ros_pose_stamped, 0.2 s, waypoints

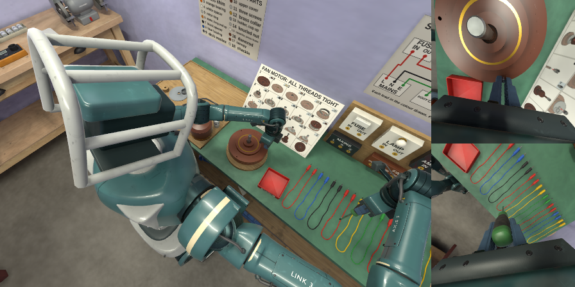R 401 -508 272, 0 0 -100, 89 -46 0, 29. L 497 -118 98, 0 0 -100, 100 8 0, 8. Base. Camera -10 -288 928, 36 37 -85, 67 -74 -3
right_pose: {position: {x: 0.4009, y: -0.5081, z: 0.2718}, orientation: {x: -0.853, y: -0.522, z: 0.001, w: 0.001}}
right_gripper: {position: 0.0288}
left_pose: {position: {x: 0.4969, y: -0.1181, z: 0.0979}, orientation: {x: 0.678, y: 0.735, z: -0.001, w: 0.001}}
left_gripper: {position: 0.0080}
base: {forward: 0.0000, left: 0.0000, turn_left: 0.000}

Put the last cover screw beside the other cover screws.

right_pose: {position: {x: 0.4009, y: -0.5080, z: 0.2722}, orientation: {x: -0.853, y: -0.522, z: 0.001, w: 0.001}}
right_gripper: {position: 0.0004}
left_pose: {position: {x: 0.4970, y: -0.1182, z: 0.1132}, orientation: {x: 0.678, y: 0.735, z: -0.001, w: 0.002}}
left_gripper: {position: 0.0054}
